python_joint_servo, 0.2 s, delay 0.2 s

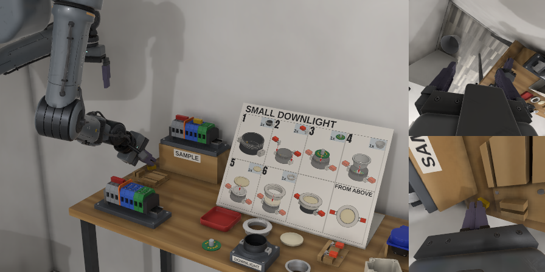R joints -18 -8 -8 87 33 -21 -86, 418 -257 29, 64 -35 -68, -60 33 -73, 4. L joints 24 -11 -40 88 19 -114 24, 461 -55 268, 0 0 -100, 0 -100 0, 94. Torso joints 612. Base. Camera -1054 -744 707, 91 19 -36, 20 -98 0
right.servo_j([-0.312, -0.138, -0.135, 1.513, 0.579, -0.364, -1.508])
right.gripper.move(0.004)
left.servo_j([0.421, -0.192, -0.705, 1.528, 0.332, -1.990, 0.412])
left.gripper.move(0.094)
torso.move(0.612)
base.move(0.000, 0.000, 0.000)

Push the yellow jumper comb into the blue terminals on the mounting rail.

right.servo_j([-0.325, -0.130, -0.147, 1.552, 0.587, -0.412, -1.543])
right.gripper.move(0.008)
left.servo_j([0.423, -0.193, -0.705, 1.527, 0.332, -1.990, 0.412])
